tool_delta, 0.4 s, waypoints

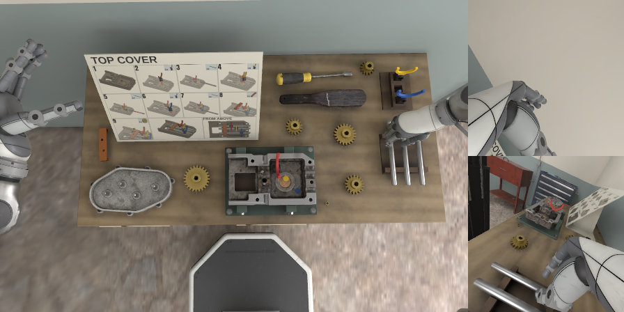R 447 989 215, 0 98 -21, -100 0 -1, 12, tips 15 31 134, 16 70 136, 7 47 80, -11 44 71. L -297 541 227, 79 -9 60, 60 -3 -80, 104, tips 9 10 133, 25 -112 135, 7 -113 135, -11 -113 131. Base. Camera 1051, -1 98 18, 100 1 0

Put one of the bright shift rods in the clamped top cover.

R492501533500500500501t500500500i500500499m500500501r500500501 L500500500 B500500500
